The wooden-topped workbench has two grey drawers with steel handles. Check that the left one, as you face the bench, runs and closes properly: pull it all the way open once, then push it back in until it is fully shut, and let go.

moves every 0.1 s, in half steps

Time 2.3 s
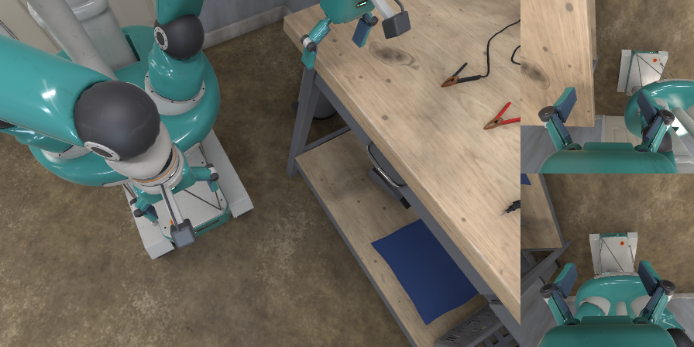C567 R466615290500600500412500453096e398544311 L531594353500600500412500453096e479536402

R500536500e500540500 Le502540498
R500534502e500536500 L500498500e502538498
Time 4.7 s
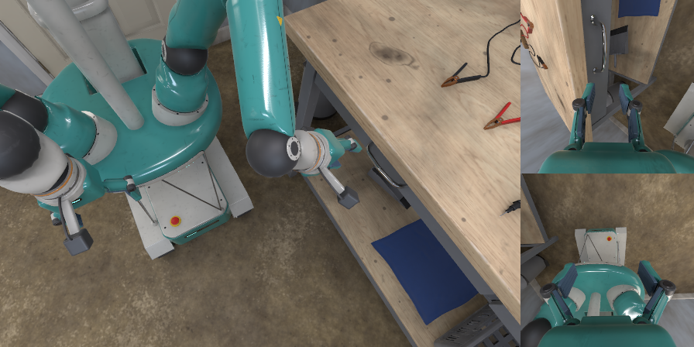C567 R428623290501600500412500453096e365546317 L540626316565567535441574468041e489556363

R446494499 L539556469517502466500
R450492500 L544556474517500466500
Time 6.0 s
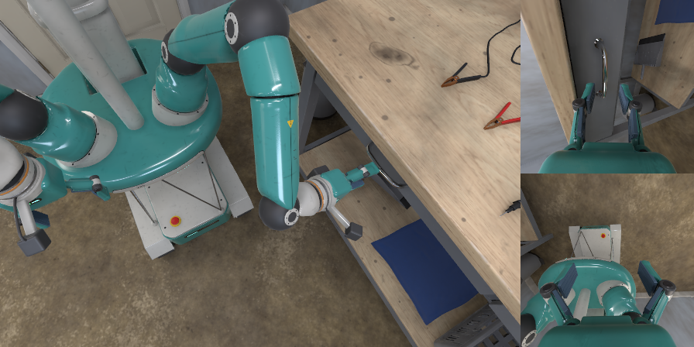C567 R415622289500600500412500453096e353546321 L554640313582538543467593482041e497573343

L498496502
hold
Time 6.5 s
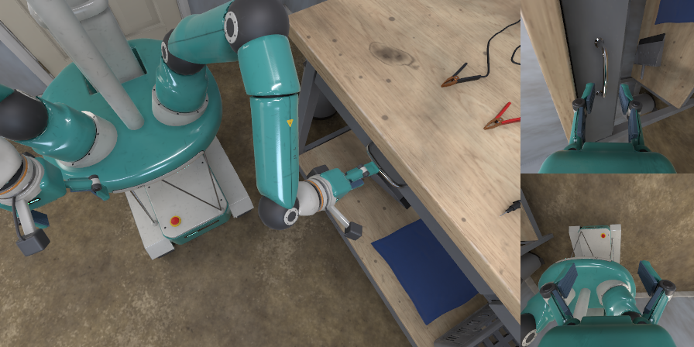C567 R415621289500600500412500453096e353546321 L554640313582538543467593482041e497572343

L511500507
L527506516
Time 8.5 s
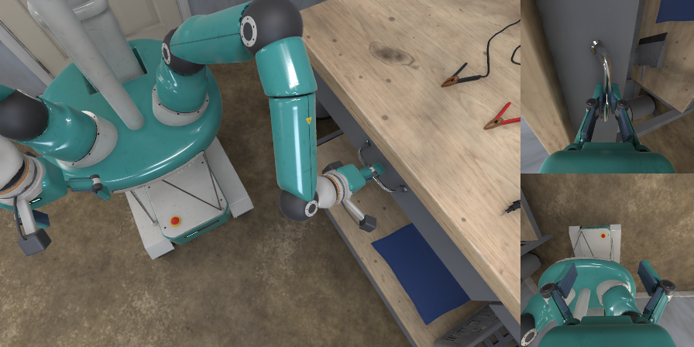C567 R415621289500600500412500453096e353546321 L560646316581540543465592482010e501575344

L399496446488500519500
L399496446486500521500
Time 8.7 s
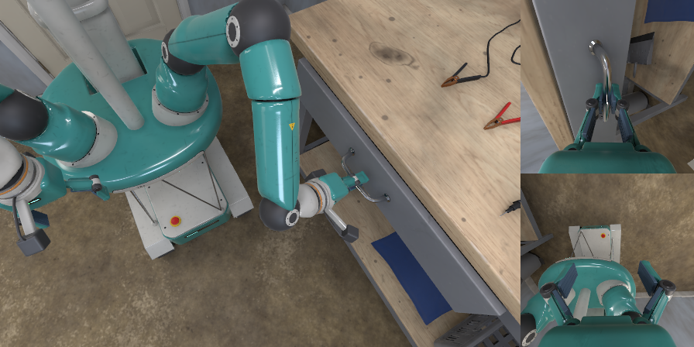C567 R415621289500600500412500453096e353546321 L550646311578547542459589479010e496573342

L399496448486500521500
L401496448486502521500
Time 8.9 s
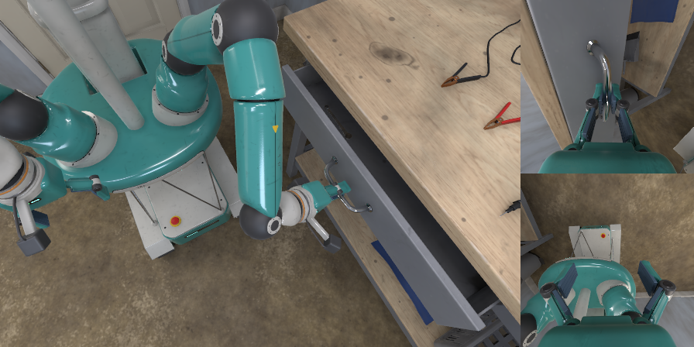C567 R415622289500600500412500453096e353546321 L539646305574554540452584475011e492571340

L401496448488500521500
L401496448488500521500
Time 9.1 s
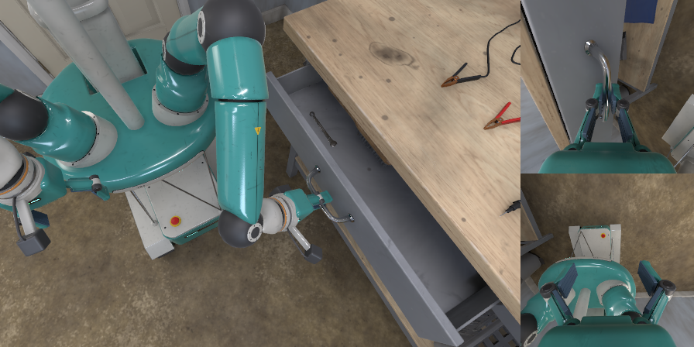C567 R415621289500600500412500453096e353546321 L529646300569562537445579471011e487570338

L401496448486500521500
L403496450486500521500
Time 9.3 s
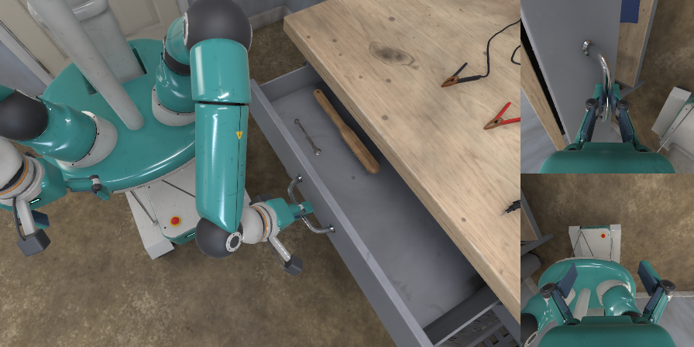C567 R415622289500600500412500453096e353546321 L518646294564568535439573468011e482569336

L403496450486500521500
L401496450486500521500
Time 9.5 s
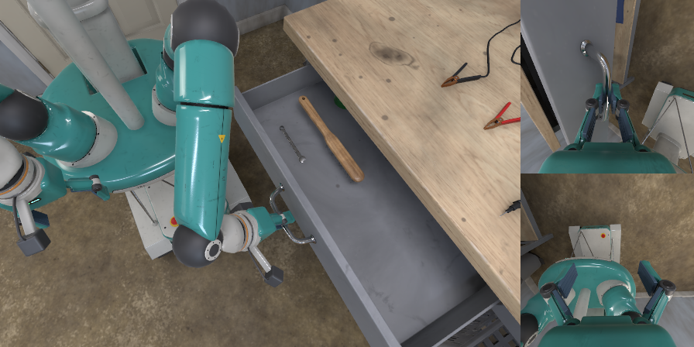C567 R415622289500600500412500453096e353546321 L508646288559575531434567465011e478569334

L401498448486500521500
L401498450488500521500
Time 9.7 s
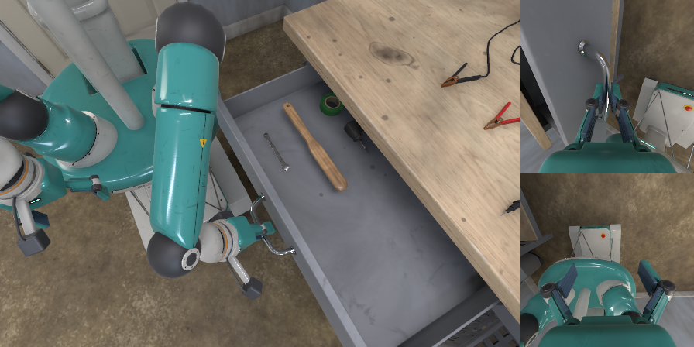C567 R415621289500600500412500453096e353546321 L497646283553580528429560463011e474569332

L406498452488500521500
L418498459489500517500
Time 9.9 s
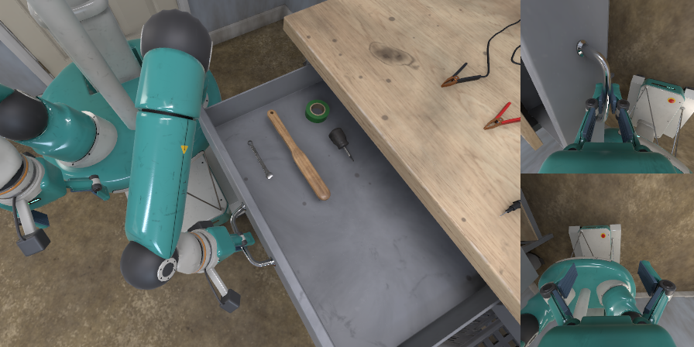C567 R415622289500600500412500453096e353546321 L487647277546585525425552460011e469570329

L437498467493500511500
L458498480497500506500
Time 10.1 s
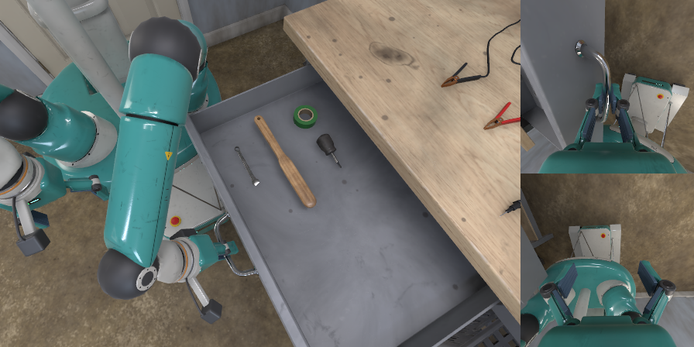C567 R415622289500600500412500453096e353546321 L480647273543587523423548459011e466571327

L475498488
L483498493
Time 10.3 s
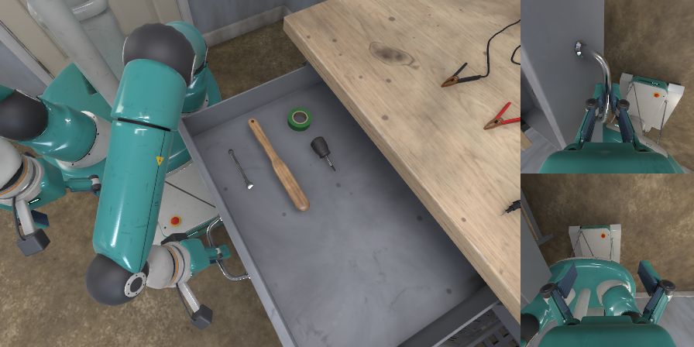C567 R415622289500600500412500453096e353546321 L477647272542588522422547459011e464572326

L485498493
L486498495
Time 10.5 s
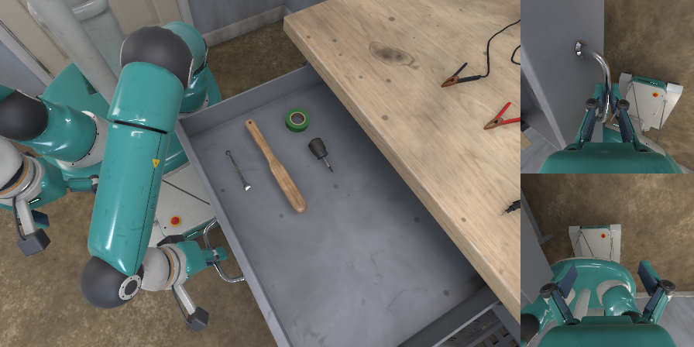C567 R415622289500600500412500453096e353546321 L475647271542588522422547459011e463573326

L490498497
L492498497
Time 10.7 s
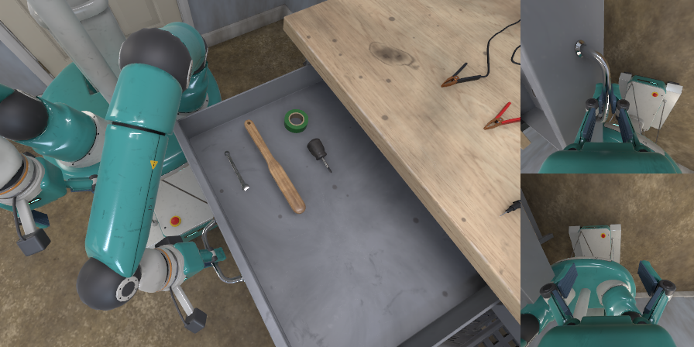C567 R415621289500600500412500453096e353546321 L475647271542588522422547459011e463573325

hold
hold
L500498502
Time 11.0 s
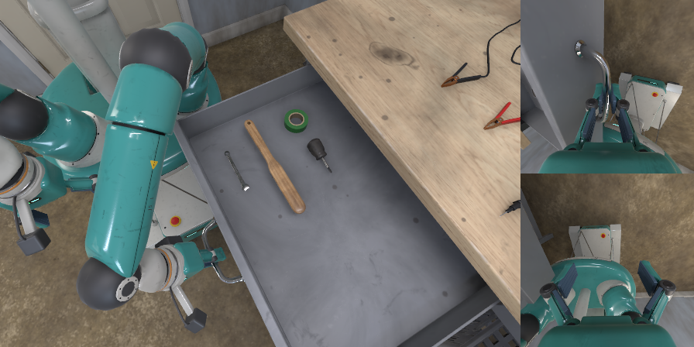C567 R415621289500600500412500453096e353546321 L475647271542588522422547459011e463573325

L515498509
L542498524500498498500
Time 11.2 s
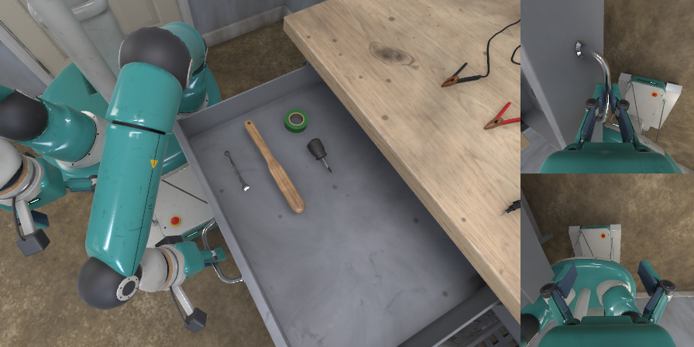C567 R415622289500600500412500453096e353546321 L475647271541588522422547459011e464572326

L572498540503498494500
L595496552507498485500
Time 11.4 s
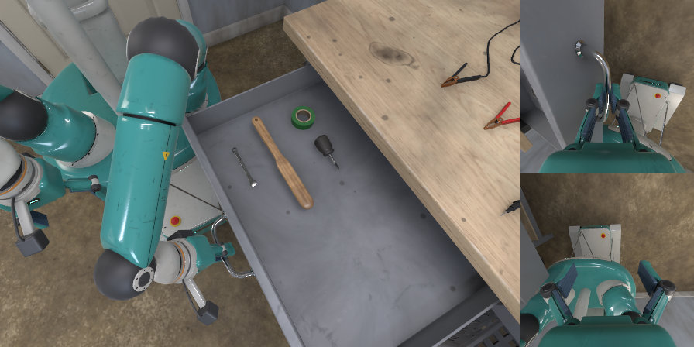C567 R415622289500600500412500453096e353546321 L482647275543588522422548459011e467570328

L601496556510498479500
L603496555514498477500
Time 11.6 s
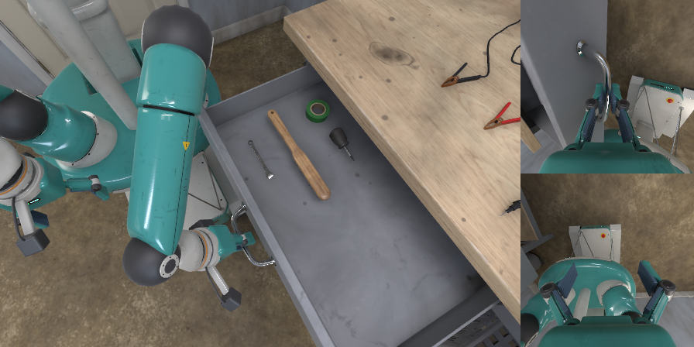C567 R415622289500600500412500453096e353546321 L492647280549584525426555461011e472569331

L601496556514498477500
L599496554512498477500
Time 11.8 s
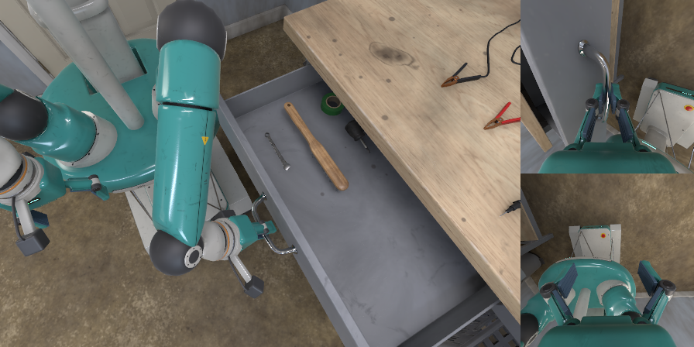C567 R415621289500600500412500453096e353546321 L503646286556578529431563464011e476568333

L599494554512498477500
L597494554512498477500
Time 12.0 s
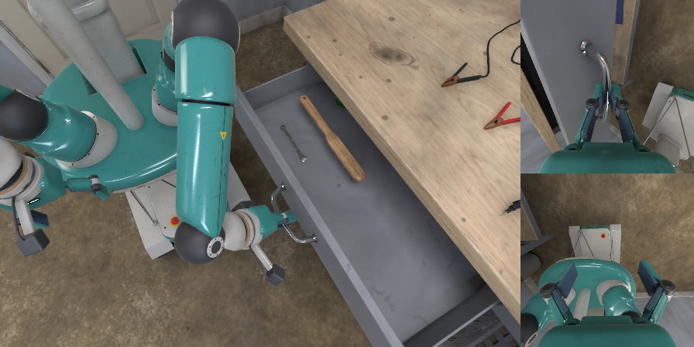C567 R415621289500600500412500453096e353546321 L514646292562572532436570467011e481568335

L597494554510498477500
L597494552510498479500
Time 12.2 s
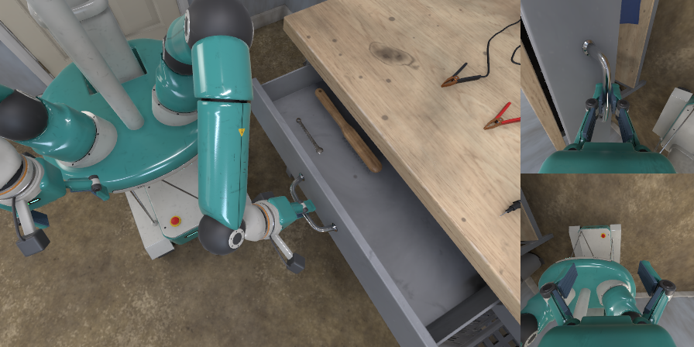C567 R415622289500600500412500453096e353546321 L525646297567565535442576470011e485569338

L597494552512498479500
L597494552512498477500
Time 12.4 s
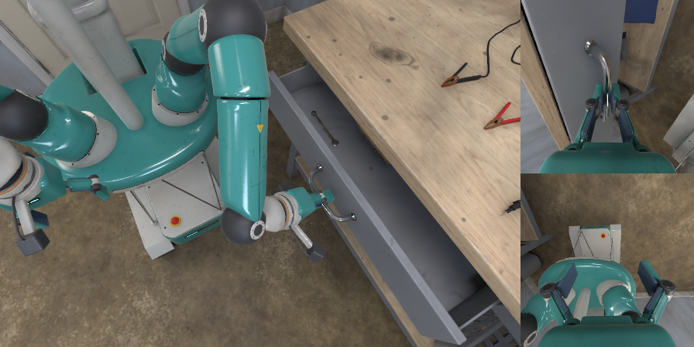C567 R415621289500600500412500453096e353546321 L535646303572558538448581473011e490570339

L595494552510498477500
L595492552510498477500
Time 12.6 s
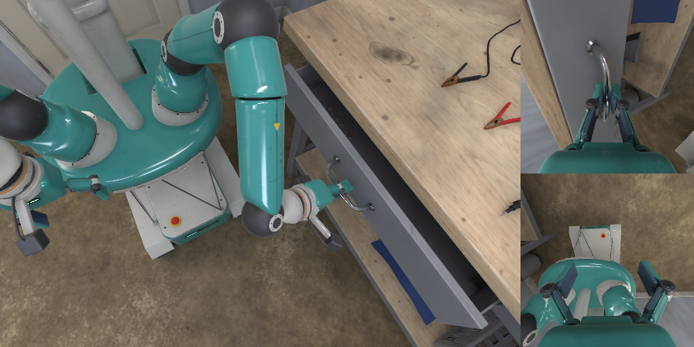C567 R415621289500600500412500453096e353546321 L546646309577550540455586477011e495572341

L593492550510498479500
L580494543507498483500
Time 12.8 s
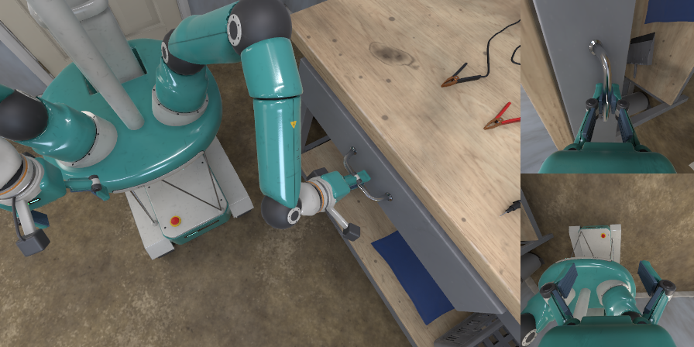C567 R415622289500600500412500453096e353546321 L556646314580542542462591481010e499574343

L561494533503500490500
L538494521501500494500
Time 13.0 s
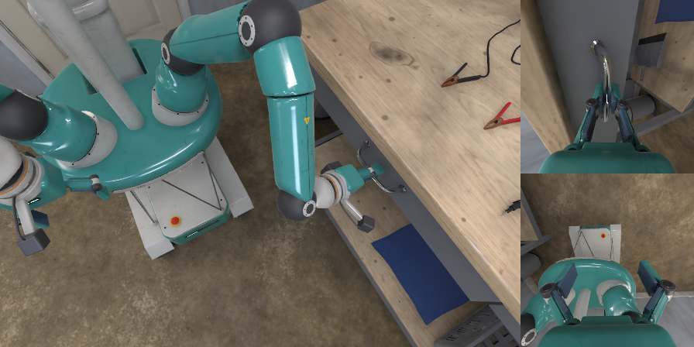C567 R415621289500600500412500453096e353546321 L563646318582539543466592482010e503575346

L523494512
L515494509
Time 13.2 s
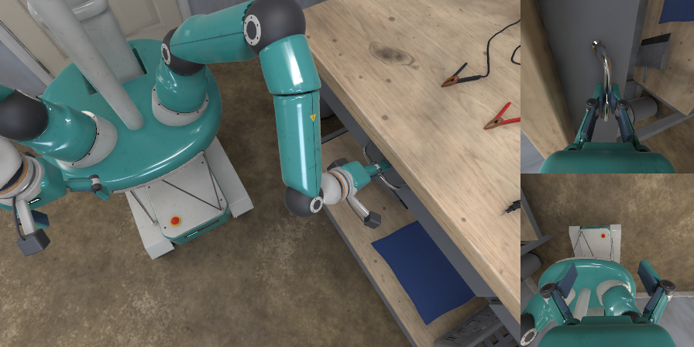C567 R415621289500600500412500453096e353546321 L566645320582538543466593483010e504575347

L511496507
L508494503
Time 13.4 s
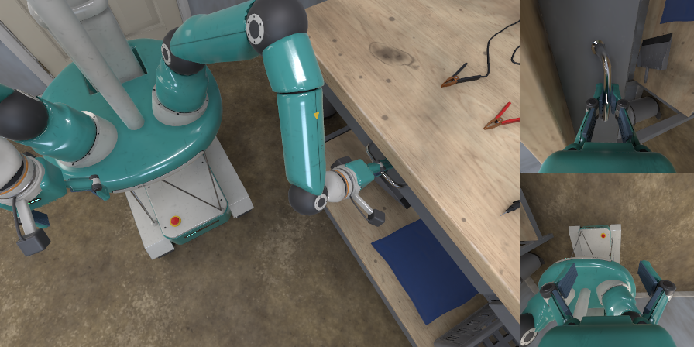C567 R415621289500600500412500453096e353546321 L568645320582538543467593483010e505576347

L508494505
hold
hold
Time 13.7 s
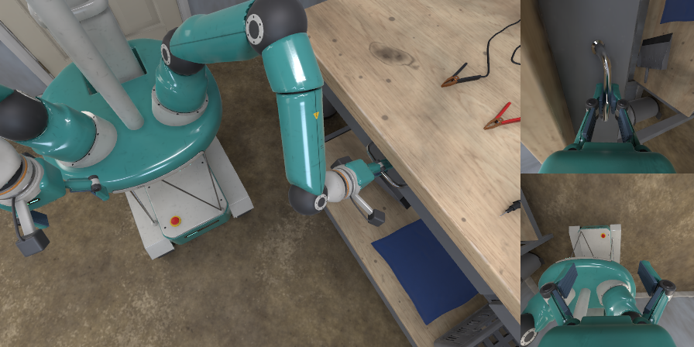C567 R415622289500600500412500453096e353546321 L568645320582538543467593483010e505576347

R500498502 L506494503500498500536
L504496502
